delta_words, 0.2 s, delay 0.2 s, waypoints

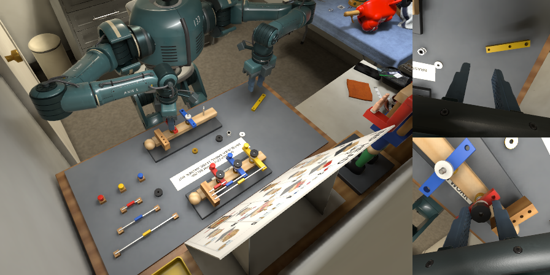R -109 730 604, 0 100 0, 14 0 -99, 33. L 198 681 746, 1 100 -1, 82 -1 57, 34. Base. Camera 1699, 2 80 59, 100 -2 0

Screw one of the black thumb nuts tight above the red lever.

R right 0 cw 11 close 33 L right 0 ccw 1 B499500500
